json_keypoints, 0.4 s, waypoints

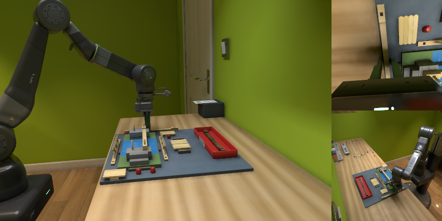R 547 183 873, 0 0 -100, -1 -100 0, 25. Base. Camera 529 -765 1148, 10 97 -21, 99 -11 -4
{"arm": {"points": [546.9, 183.2, 993.1, 547.4, 205.6, 873.1, 546.9, 160.6, 873.1]}, "base": [0.0, 0.0, 0.000]}

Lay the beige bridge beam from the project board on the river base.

{"arm": {"points": [547.1, 182.3, 993.3, 547.3, 193.1, 873.4, 547.1, 173.1, 873.3]}}
